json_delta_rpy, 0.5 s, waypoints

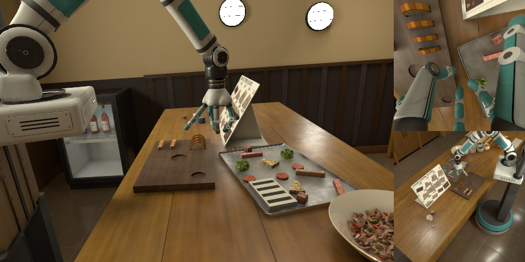R 575 142 130, -1 1 -100, 19 -98 -1, 34, tips 0 -25 147, 111 -36 130, 15 21 146, -15 20 146, -112 -36 130. Base. Camera 276 -684 402, 24 92 -30, 96 -27 -7

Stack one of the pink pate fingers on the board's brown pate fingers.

{"arm": {"position": {"x": 90.0, "y": -30.9, "z": -21.1}, "rotation": {"roll": -0.4, "pitch": -0.4, "yaw": -17.1}, "thumb": {"thumb_x": 0.0, "thumb_y": 0.8, "thumb_z": 0.0}, "index": {"index_x": 2.1, "index_y": -0.7, "index_z": -2.1}, "middle": {"middle_x": -0.7, "middle_y": -0.3, "middle_z": 0.0}, "ring": {"ring_x": 0.4, "ring_y": 0.4, "ring_z": -0.1}, "little": {"little_x": -0.3, "little_y": 0.0, "little_z": -0.3}}, "base": {"forward": 0.0, "left": 0.1, "turn_left": 0.0}}
